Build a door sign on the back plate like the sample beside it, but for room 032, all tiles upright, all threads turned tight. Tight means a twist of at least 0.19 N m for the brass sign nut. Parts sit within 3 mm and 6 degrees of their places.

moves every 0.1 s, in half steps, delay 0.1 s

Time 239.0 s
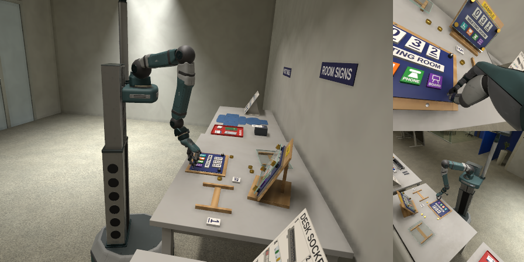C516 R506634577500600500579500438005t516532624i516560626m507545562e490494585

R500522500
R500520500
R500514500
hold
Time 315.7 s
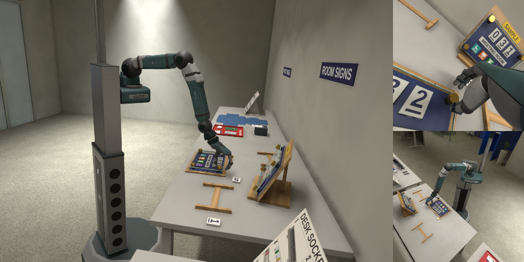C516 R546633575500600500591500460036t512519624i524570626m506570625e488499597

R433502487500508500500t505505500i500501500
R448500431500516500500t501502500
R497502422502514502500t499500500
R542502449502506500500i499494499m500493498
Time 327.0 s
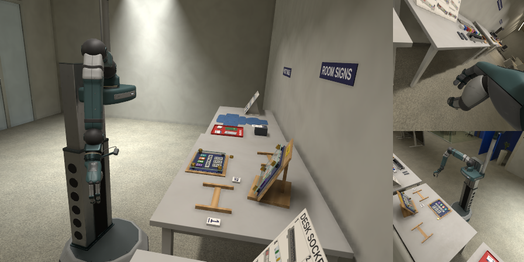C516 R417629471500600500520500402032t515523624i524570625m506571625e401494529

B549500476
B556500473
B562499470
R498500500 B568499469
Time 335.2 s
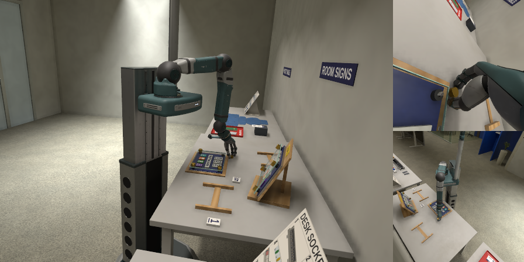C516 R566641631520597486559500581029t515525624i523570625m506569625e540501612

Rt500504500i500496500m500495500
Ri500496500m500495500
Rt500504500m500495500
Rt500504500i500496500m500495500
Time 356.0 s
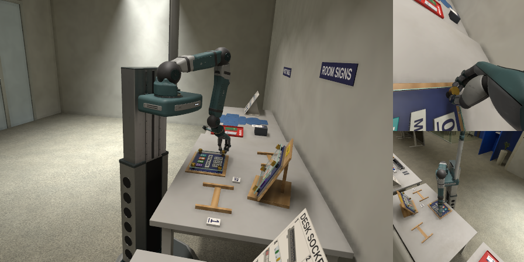C516 R553634629500600500579500561017t514530624i524562625m507561626e537493612

R500500500
R498502502
hold
hold
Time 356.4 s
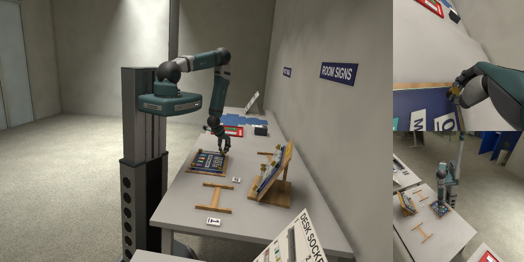C516 R553634629500600500579500561018t514530624i524563625m506562626e537493612

hold
Rt501506499i500498500m499497499
Rt500501500i500501500m500499500
Rt500498500i500502500m500502500
Rt500496500i500504500m501504500
Rt500493500i500507500m500509499
R500500500t501495500i500505500m500509499
Rm500505500
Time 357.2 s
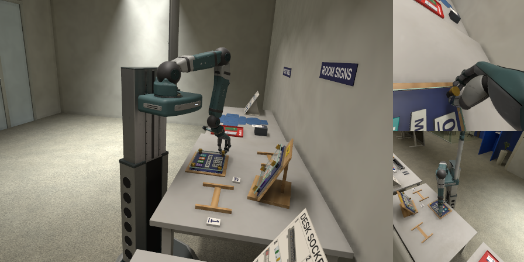C516 R553634629500600500579500561029t514524624i524569625m507568625e537493613

Rt501500500m500501500
hold
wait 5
R500498469500506500500
R504496450500512500500
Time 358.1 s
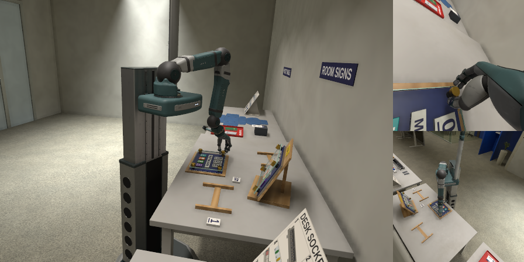C516 R553634627500600500580500560032t515523624i524570625m507571625e538493612

R529496477
R548498527500500500500
R515500568500488500500i500498500
R463500576500478500500i500499500
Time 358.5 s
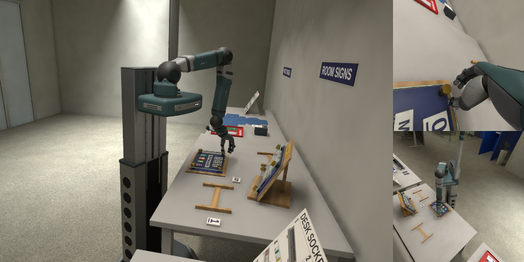C516 R558634630500600500581500559034t510522624i524570625m507571625e538493611

R429498531500482498500m500499500
R435498479502494498500t512510500
R482502433500512500500
R539500426500524500500t501501500
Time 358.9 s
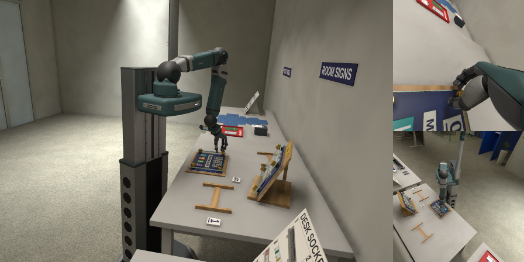C516 R548633629501600500577499563035t516523624i524570625m508576627e536493614

R568502464500520502500t499500500
R562502516500506502500m499494498
R516500564500488500500m499499500
R463498574500478500500
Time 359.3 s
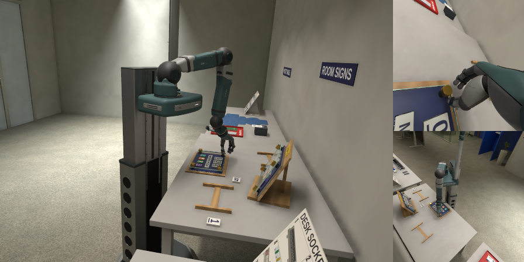C516 R557634630499600500580500559034t510521624i524570625m506570625e538493611

R433498530500482498500
R437498478502494498500t513511500
R482502433500512500500t505506500
R537500424500524500500t501501500
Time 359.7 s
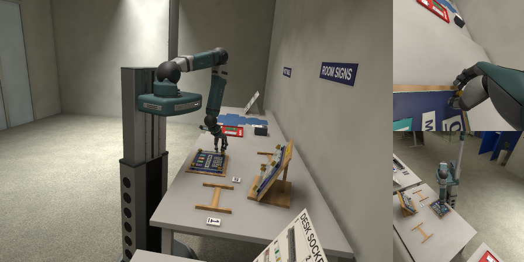C516 R548633629501600500577499563034t516524624i524570625m507577627e536493614

R568502464500520502500
R564502516500506502500t499499500m500495498
R518498565500488500500
R464498572500478500500m501500500
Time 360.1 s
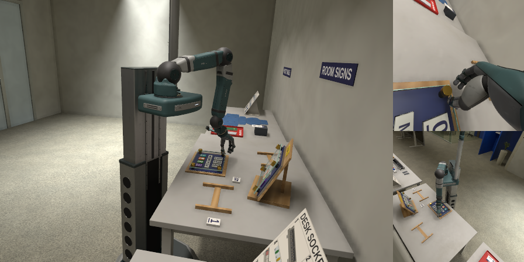C516 R558634630500600500580500559034t510520624i524570625m506570625e538493611

R431498532500482500500t505503500m500501501
R437498478502494498500t512511500
R482500433500512500500
R539500424500524500500t501502500
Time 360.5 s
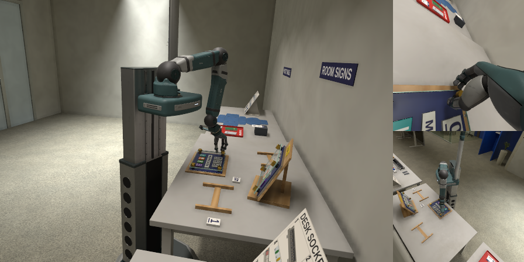C516 R548633629501600500577499563035t516524624i524570625m508577627e536493614

R568502464500520502500t499500500m499493498
R564502516500506502500m499494498
R518500565500488500500m500498500
R463500574500478500500
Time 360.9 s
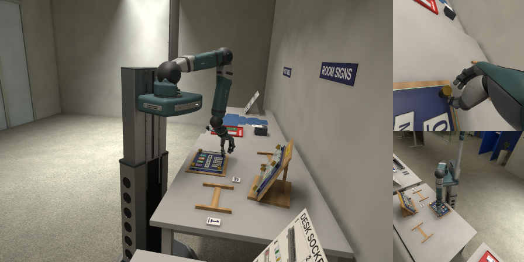C516 R558634630499600500581500559034t511521624i524570625m506570625e538493611

R431500532500482498500m500501500
R435498479502494498500t514510501
R482500433500512500500t505506500
R539500424500524500500t501502500
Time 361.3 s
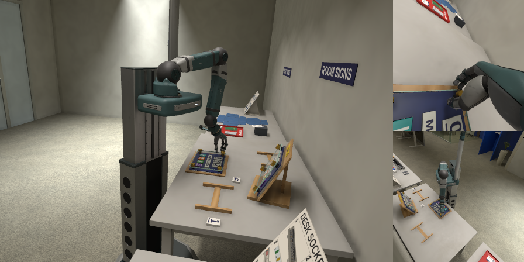C516 R548633629501600500577499563035t516524625i524570625m507577626e536493614

R568502464500520502500t499500500m499493499
R564502516500506502500
R518500565500488500500
R463500574500478500500
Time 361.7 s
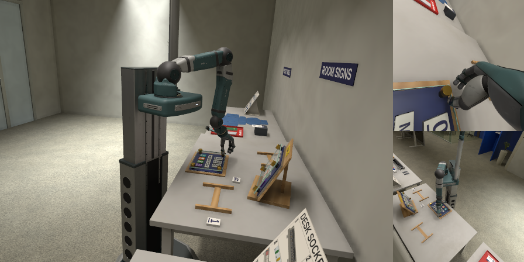C516 R558634630500600500581500559034t511521625i524570625m506570625e538493611

R431498532500482500500
R437498478500494498500t513511500m500501500
R483500431500512500500t504506499
R537500424502524500500t501501500
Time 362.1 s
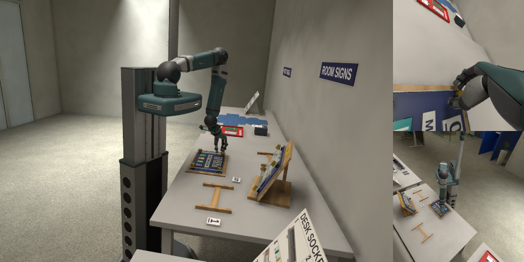C516 R548634629501600500577500564034t516524624i524570625m508577627e536493614

R568502464500520502500t499499500m499493498
R564502516500506502500t499499500m499493498
R519500563500488500500m500498500
R463500574500478500500
